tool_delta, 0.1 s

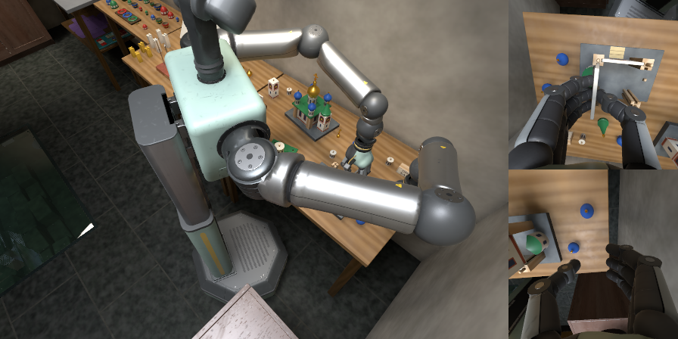R 429 894 435, 0 100 1, 67 0 -74, 39, tips 0 -29 145, 23 27 147, 0 28 147, -23 28 146. L 313 899 571, -4 99 -16, -69 9 72, 0, tips 0 11 144, 23 -6 146, 0 -6 146, -23 -6 146. Base. Camera 1865, -4 82 56, 100 5 0

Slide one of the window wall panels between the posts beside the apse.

R500500500500500500501t500499500i500500500m500500500r500500500 L499501512501500500500t500472484i500515492m500515492r500516492 B500500500
